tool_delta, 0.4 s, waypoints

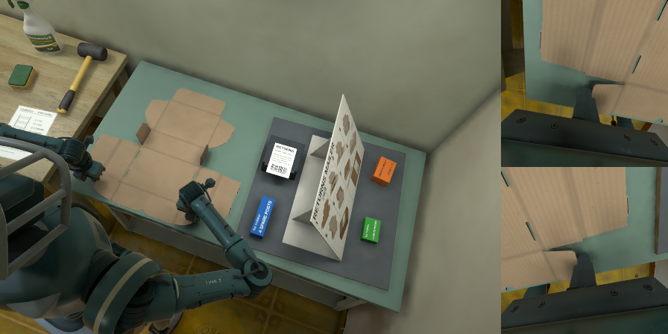R -122 1227 399, 1 100 -1, 94 -1 -35, 0. L -493 1226 536, 0 100 1, 94 1 -34, 0. Base. Camera 1262, 4 90 43, 100 -5 0

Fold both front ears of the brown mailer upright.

R500457466500500500500 L500544467500500500500 B500500500
